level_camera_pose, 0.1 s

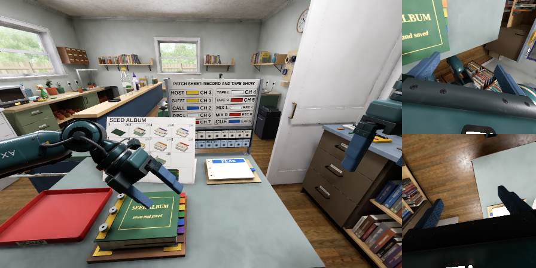R 352 170 224, 0 100 0, -100 0 -4, 110. L -97 283 243, 65 75 -6, 74 -65 -19, 110. Base. Camera 475, 0 43 90, 100 0 0
R588543306500600500400500496110 L476571311565575494574435481110 B500500500

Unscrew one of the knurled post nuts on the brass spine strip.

L464578310547588496582454466110
